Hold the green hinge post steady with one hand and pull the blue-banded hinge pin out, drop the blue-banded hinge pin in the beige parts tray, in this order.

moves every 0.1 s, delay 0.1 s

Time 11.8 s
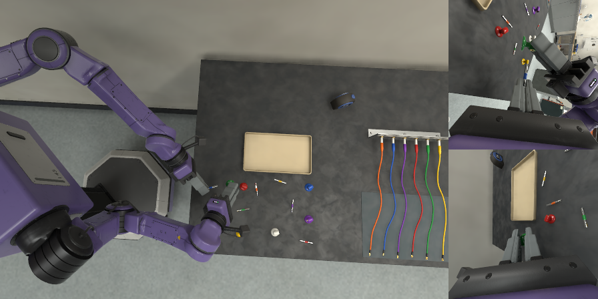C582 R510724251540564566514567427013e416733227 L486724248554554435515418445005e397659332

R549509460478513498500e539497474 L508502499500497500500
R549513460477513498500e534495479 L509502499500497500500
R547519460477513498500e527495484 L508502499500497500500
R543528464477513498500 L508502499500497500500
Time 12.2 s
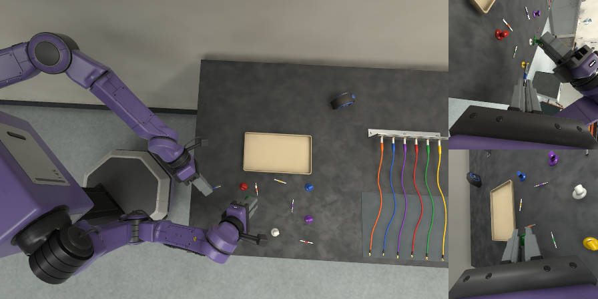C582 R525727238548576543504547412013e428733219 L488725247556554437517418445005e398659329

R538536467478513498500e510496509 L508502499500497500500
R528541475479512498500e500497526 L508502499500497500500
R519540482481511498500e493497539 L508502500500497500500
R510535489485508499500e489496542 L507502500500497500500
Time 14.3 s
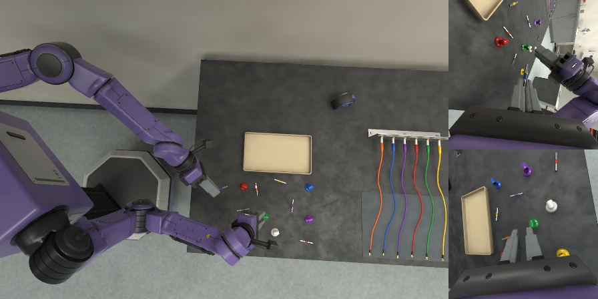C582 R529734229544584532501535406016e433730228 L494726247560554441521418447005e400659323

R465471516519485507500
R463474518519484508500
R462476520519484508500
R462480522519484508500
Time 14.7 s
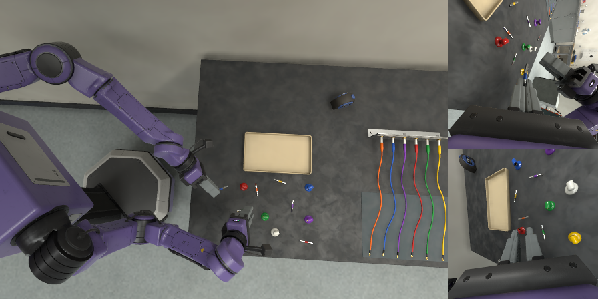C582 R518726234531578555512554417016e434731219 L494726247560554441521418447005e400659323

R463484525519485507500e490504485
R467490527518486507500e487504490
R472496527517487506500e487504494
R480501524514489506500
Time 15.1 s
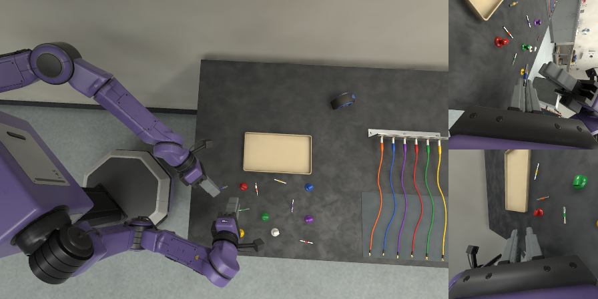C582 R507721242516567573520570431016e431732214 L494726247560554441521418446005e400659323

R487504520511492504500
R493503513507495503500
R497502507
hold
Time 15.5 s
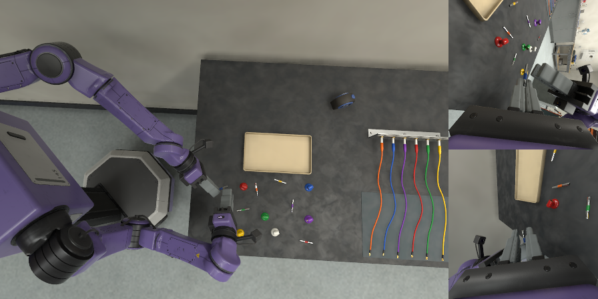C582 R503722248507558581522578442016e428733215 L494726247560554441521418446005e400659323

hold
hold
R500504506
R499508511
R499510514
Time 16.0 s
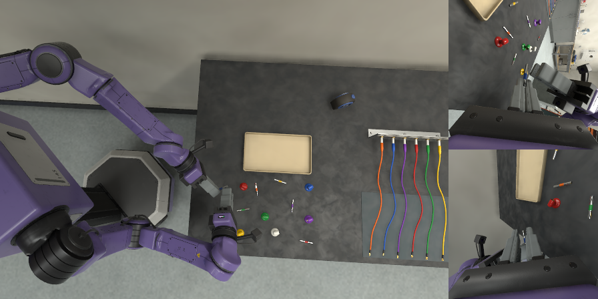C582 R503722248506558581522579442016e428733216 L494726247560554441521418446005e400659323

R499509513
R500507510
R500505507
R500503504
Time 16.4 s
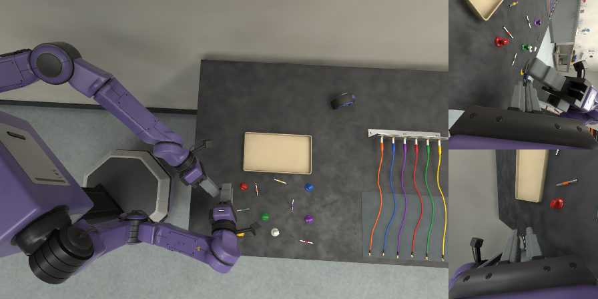C582 R503725252506558581522579442016e426733219 L494726247560554441521418447005e400659323

R500502503
hold
hold
hold
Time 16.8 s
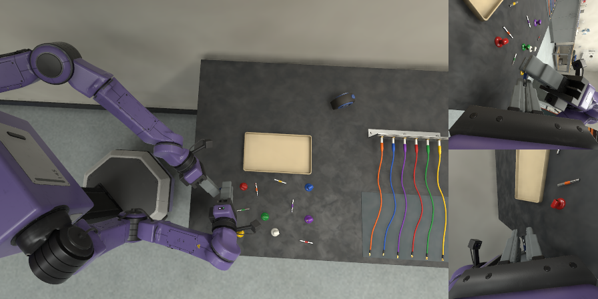C582 R503726253506558581522579442016e426733220 L494726247560554441521418446005e400659323

R499500500500500500484
hold
hold
hold
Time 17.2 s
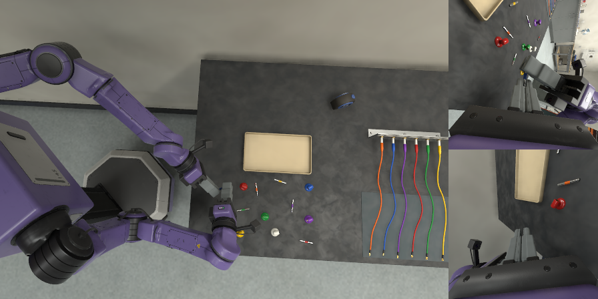C582 R503726253506558581522579442005e426733220 L494726247560554441521418447005e400659323

R500499500
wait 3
L500500500500500500515
hold
hold
L499500500
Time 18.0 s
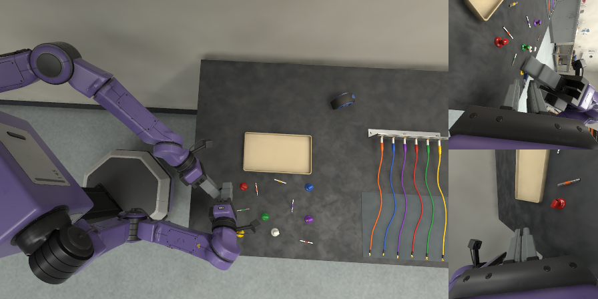C582 R503726253506558581522579442005e426733220 L494726247560554441521418447020e400659323

hold
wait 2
R507499506 L494494506
R516498513500501500500 L487488512500500500530
R527498522 L473481518
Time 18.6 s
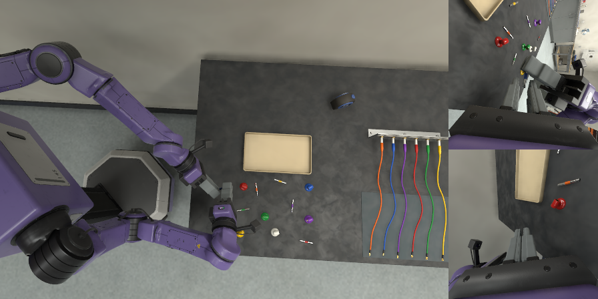C582 R503726254506558581522579442005e426733221 L493726247560554441521418447020e400659324

R536499528500502500500 L461477520
R542502533500502499500 L452480516
R547505536500503499500 L449486511
R549510537500503499500 L454495506
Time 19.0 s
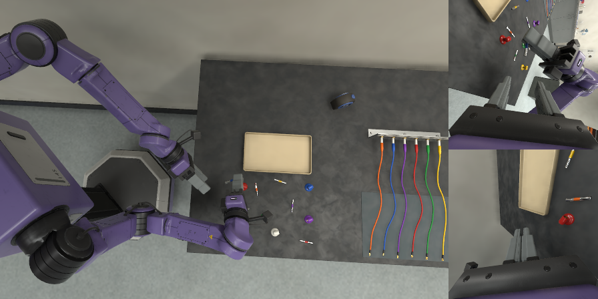C582 R513726261506558581521579442005e434730226 L484720253561553441521418447050e395645330

R549514538500504499500 L463502505
R548520537 L476504504
R545525536e525478521
R539530532499503499500e522483508
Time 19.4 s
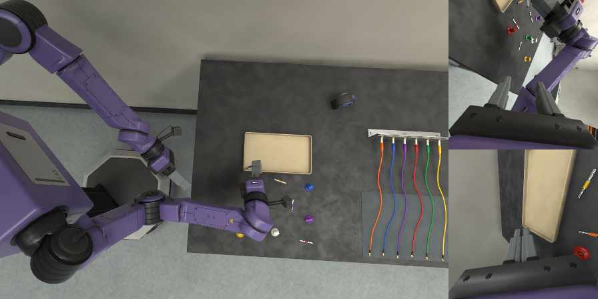C582 R528730273509557582520579442005e444723236 L471719255561554441521418447050e391635332

R533532525e518488502
R524531518500503500500e512493498
R517528512500503500500e508495500
R509523507
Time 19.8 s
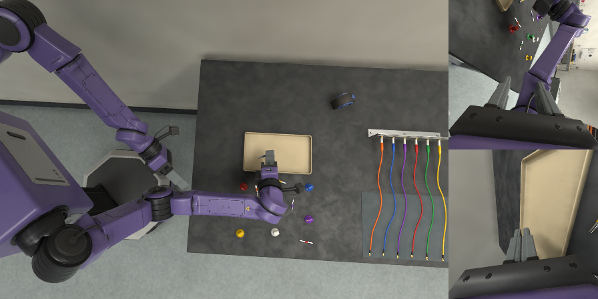C582 R540739282510558581519579441005e451718238 L470719255560554441521418447050e391635332

R505517504500502499514
R502510502500501499513
R501505501
hold
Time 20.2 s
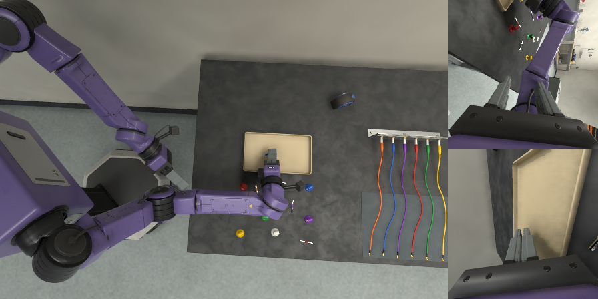C582 R542745284512558581518579441005e452717238 L470719255560554441521418447050e391635332

hold
hold
hold
hold
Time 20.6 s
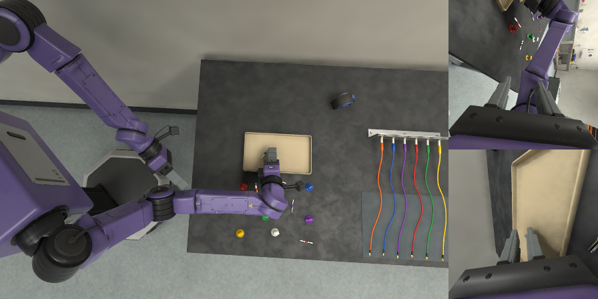C582 R542746284512558581518579441018e452717238 L470719255560554441521418447050e391635332

hold
hold
L500500499
hold
hold
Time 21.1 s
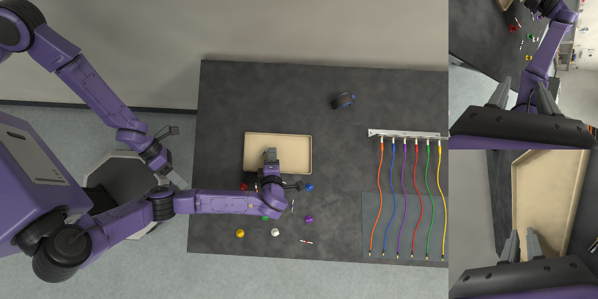C582 R542746284512558581518579441018e452717238 L470719255560554441521418447050e391635332

hold
R498491496
R496480492500500500517
R490464486
R484453482500500500538e493506497
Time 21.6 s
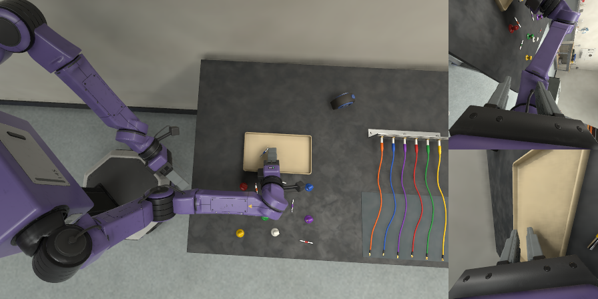C582 R542744283512558581518579441027e451718238 L470719255560554441521418447050e391635332

R476448479e490506500
R472447478e490506500
R473452480
R477460483
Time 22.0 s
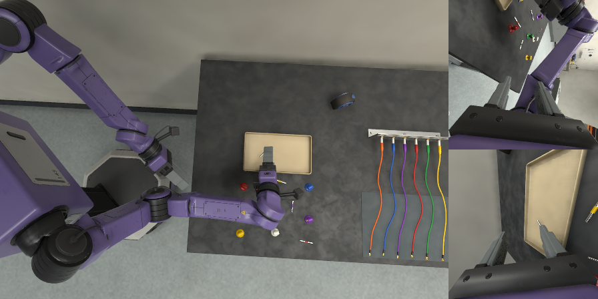C582 R536729277513558581518579441065e448720238 L470719255560554441521418447050e391635332

R485474489
hold
R497495498
hold
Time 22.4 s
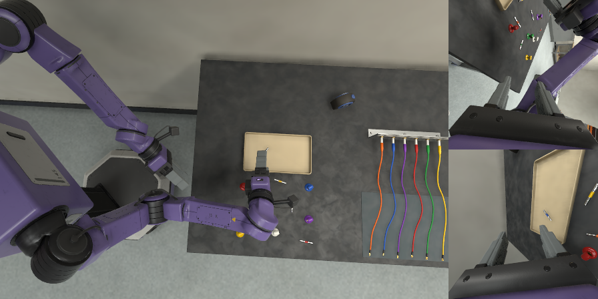C582 R530719272513558581518579441065e447722235 L470719255560554441521418447050e391635332

hold
hold
hold
hold
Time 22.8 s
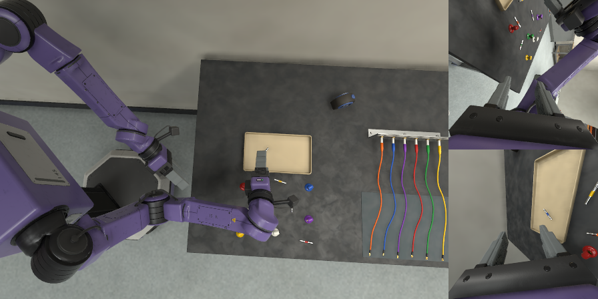C582 R530718272512558581518579441065e447722235 L470719255560554441521418447050e391635332

hold
hold
hold
hold
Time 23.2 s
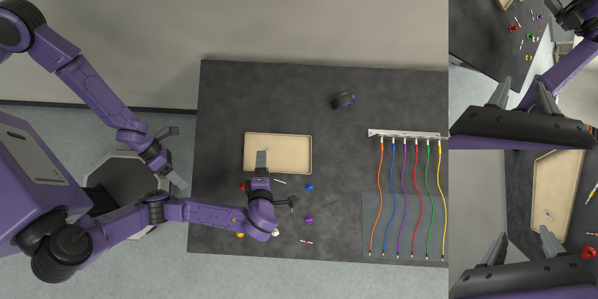C582 R530718272512558581518579441065e447722235 L470719255560554441521418447050e391635332

done
